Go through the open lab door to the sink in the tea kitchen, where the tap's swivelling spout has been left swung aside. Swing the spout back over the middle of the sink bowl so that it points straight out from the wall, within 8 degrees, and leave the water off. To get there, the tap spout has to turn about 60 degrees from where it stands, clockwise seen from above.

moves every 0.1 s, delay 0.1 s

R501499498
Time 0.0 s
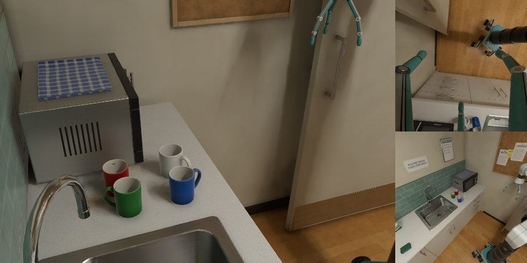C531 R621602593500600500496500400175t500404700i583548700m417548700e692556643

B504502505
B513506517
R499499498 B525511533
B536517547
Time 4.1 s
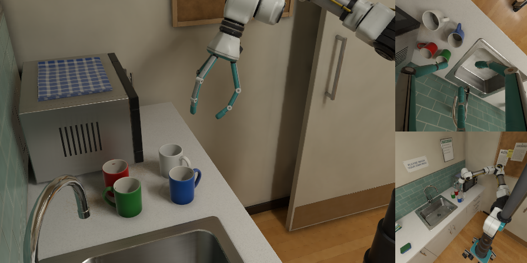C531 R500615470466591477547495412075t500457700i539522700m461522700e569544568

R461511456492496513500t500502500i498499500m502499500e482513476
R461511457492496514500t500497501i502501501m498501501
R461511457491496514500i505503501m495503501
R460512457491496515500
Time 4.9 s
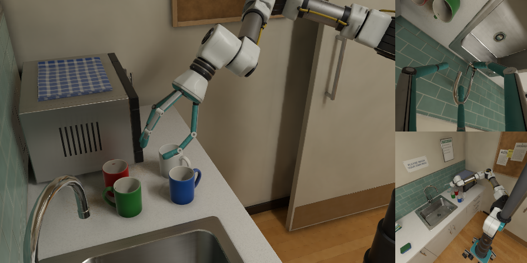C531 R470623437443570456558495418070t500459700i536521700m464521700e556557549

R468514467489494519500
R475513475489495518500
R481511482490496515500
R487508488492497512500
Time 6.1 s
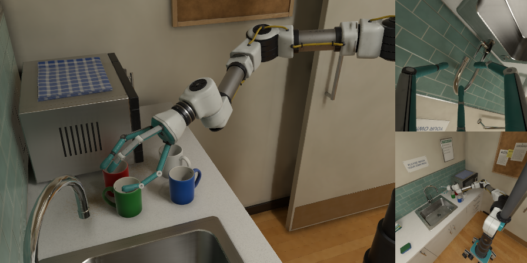C531 R453629420431537438567500426070t500459700i536521700m464521699e551590542

R503497499
hold
R503497499
hold
R502498499
hold
Rt500501500i499499500m501500500
R499500495t500505500i496498500m504498500
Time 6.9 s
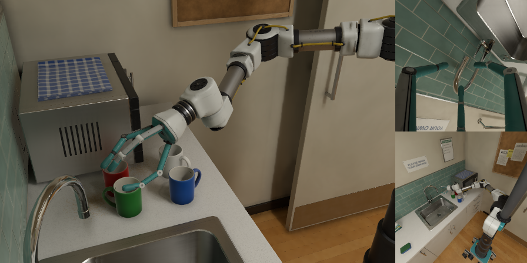C531 R453628420431537438567500426070t500459700i536521700m464521699e551590542

R495502489
R488506481t500505500i496498500m504497500
R482508475t500504500i496498500m504497500
R478510470t500505499i494497499m506497499
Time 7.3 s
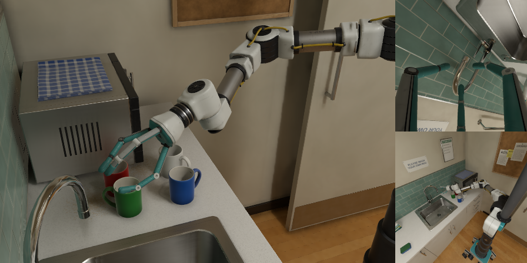C531 R451629417431538438567500426061t500464700i532519700m468519700e551591538

R476511469t500501500i499500500m501500500
R477511473i499499500m501500500
R480510477t500501500
R484507483t500505500i496497500m504497500
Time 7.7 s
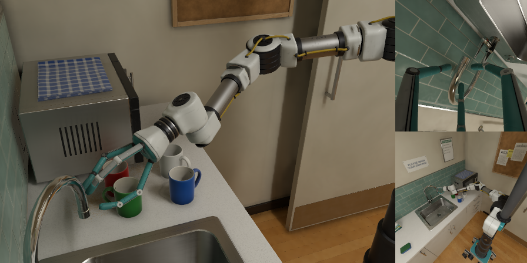C531 R442634406431538438567500426054t500467700i529517699m471517699e550594522

R489505487
R494502492t500505500i496498500m504497500
R498500497t500501500i499500500m501500500
Rt500505499i494496499m506497499
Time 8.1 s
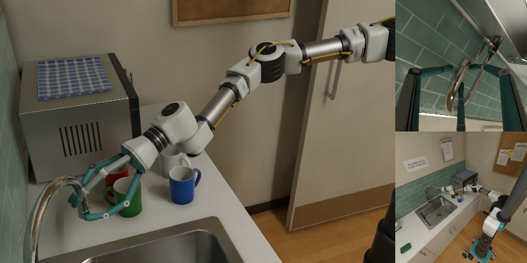C531 R437637401431538438567500426044t500472700i525514699m475514699e550596512

Rt500503500i498498500m503499500
Rt500504500i496498500m504498500
Rt500502500i498499500m502499500
Rt500507498i491495498m508495498
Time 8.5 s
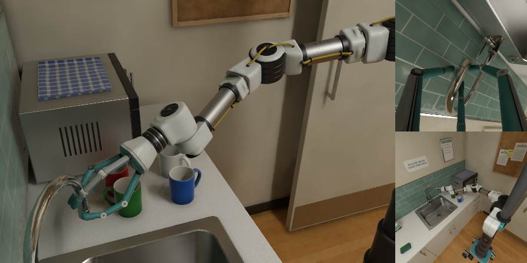C531 R437637401431538438567500426035t500476699i521512699m479512699e550596512

Rt500510497i488493496m512493496
R506499498t500509498i489493497
R511499497500501500500t500496502i503500502m496502502
R520499495500502500500t500494503i507502503
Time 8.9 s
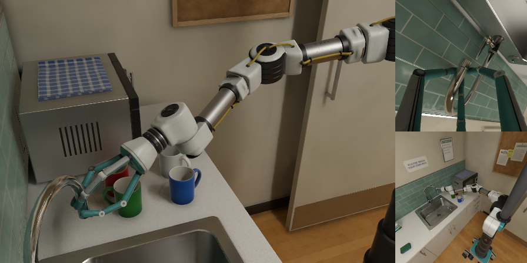C531 R437637401431538438567500426015t500484697i512509697m490506696e550596512

R527499493500503500500t500494502i509502502
R535499488500504500500t500497501i504501501e500507508
R540498483500505500500i501500500e501505505
R543498477500506500500t500501500i498500500e501505496
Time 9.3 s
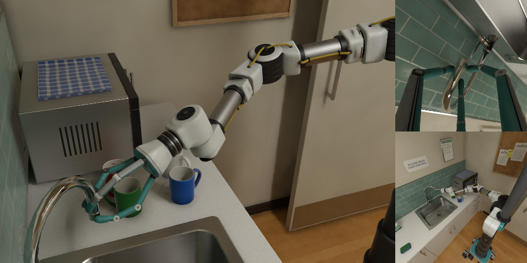C531 R446637399429538441564500423032t500476700i520511700m482510699e550598516

R543498473500507500500e502506489
R540499469500507500500t500503499e503507480
R538499466500507501500t500504499e504507474
R534499463500506501500e505506467
